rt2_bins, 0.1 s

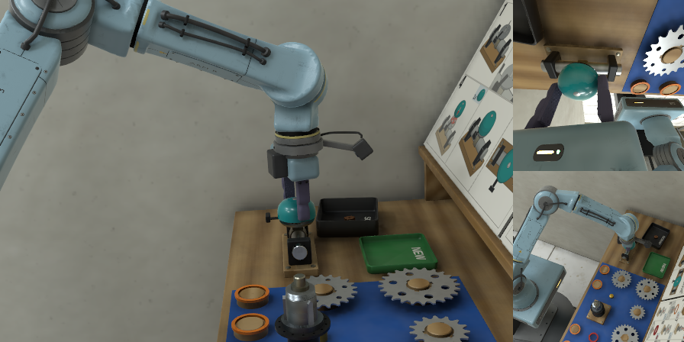R 474 353 84, 0 1 -100, 26 -96 -1, 56. Camera 440 -597 440, -3 96 -29, 100 0 -8

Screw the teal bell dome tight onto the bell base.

0 127 128 128 128 127 122 88
